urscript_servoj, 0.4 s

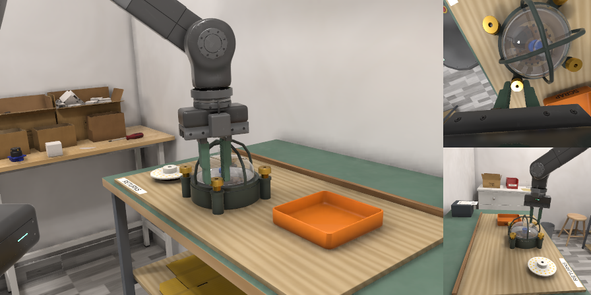R joints -15 38 89 0 53 -98, 542 67 80, 0 0 -100, 92 39 0, 23. Torso joints 413. Camera 615 -608 298, -9 97 -24, 100 8 -5
servoj([-0.2683, 0.6661, 1.5587, 0.0065, 0.9165, -1.7033])
rq_move(201)
set_torso([0.413])

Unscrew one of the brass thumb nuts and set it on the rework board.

servoj([-0.2684, 0.6660, 1.5576, 0.0056, 0.9194, -1.8108])
rq_move(166)
